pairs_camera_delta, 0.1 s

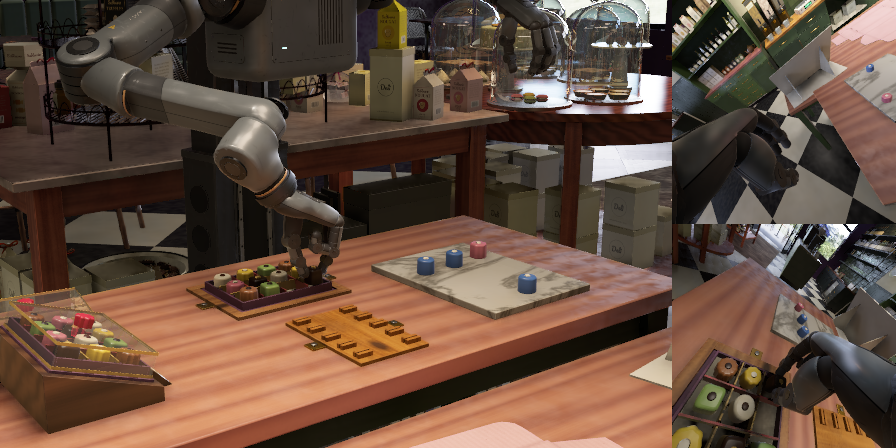R -33 66 1512, 3 96 28, 93 -13 34, 6, tips 17 30 123, 25 62 125, 6 44 66, -13 42 59. L 356 -300 1876, 1 96 27, -72 -18 67, 32, tips 17 -23 124, 26 -71 125, 6 -71 124, -15 -72 121. Camera 506, -1 -96 -27

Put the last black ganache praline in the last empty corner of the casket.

R: position x=+0 y=+4 z=+1 rotation rx=-0.1 ry=+0.1 rz=+0.0 grip=-6 thumb thumb_x=+0 thumb_y=+1 thumb_z=+0 index index_x=+0 index_y=-2 index_z=+0 middle middle_x=+0 middle_y=+0 middle_z=+0 ring ring_x=+0 ring_y=+0 ring_z=+0 | L: position x=+0 y=+0 z=+0 thumb thumb_x=+0 thumb_y=+0 thumb_z=+0 index index_x=+0 index_y=+0 index_z=+0 middle middle_x=+0 middle_y=+0 middle_z=+0 ring ring_x=+0 ring_y=+0 ring_z=+0
